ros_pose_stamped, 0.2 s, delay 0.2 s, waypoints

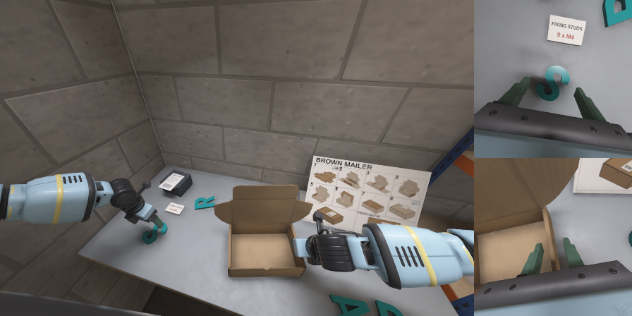R 401 -181 81, 49 9 -86, 15 -99 -1, 39. L 430 402 75, 17 -5 -99, -25 -97 0, 88. Base. Camera 97 10 659, 81 9 -58, 11 -99 0
right_pose: {position: {x: 0.4012, y: -0.1806, z: 0.0813}, orientation: {x: -0.963, y: -0.071, z: -0.259, w: 0.027}}
right_gripper: {position: 0.0395}
left_pose: {position: {x: 0.4299, y: 0.4021, z: 0.0750}, orientation: {x: 0.988, y: -0.127, z: 0.085, w: 0.012}}
left_gripper: {position: 0.0881}
base: {forward: 0.0000, left: 0.0000, turn_left: 0.000}

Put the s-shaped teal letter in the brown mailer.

right_pose: {position: {x: 0.4003, y: -0.1805, z: 0.0807}, orientation: {x: -0.962, y: -0.071, z: -0.261, w: 0.027}}
left_pose: {position: {x: 0.4080, y: 0.4109, z: 0.0413}, orientation: {x: 0.988, y: -0.127, z: 0.085, w: 0.012}}
left_gripper: {position: 0.0911}
base: {forward: -0.0004, left: 0.0000, turn_left: 0.000}
